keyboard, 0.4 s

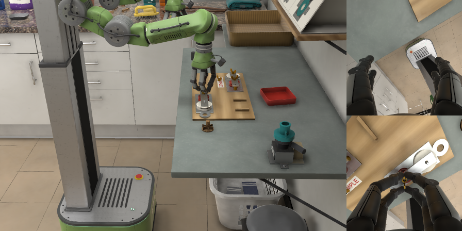R 94 665 1426, 0 100 0, -62 0 -79, 0, tips 18 -7 146, 18 7 146, -18 7 146, -18 -6 146. L -4 559 1812, 0 100 -2, -57 -2 -82, 126, tips 18 74 147, 18 -74 147, -18 -74 147, -18 74 147. Base. Camera 726, -1 48 88, 100 3 0

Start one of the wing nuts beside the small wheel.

R> d1 e50
